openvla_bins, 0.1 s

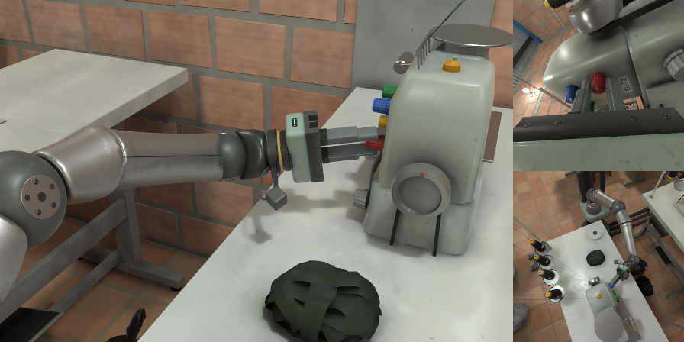R 169 -44 813, 99 -10 -12, 16 65 74, 22. Camera 502, -1 -87 -49

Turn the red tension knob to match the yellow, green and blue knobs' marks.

128 128 128 142 129 122 0
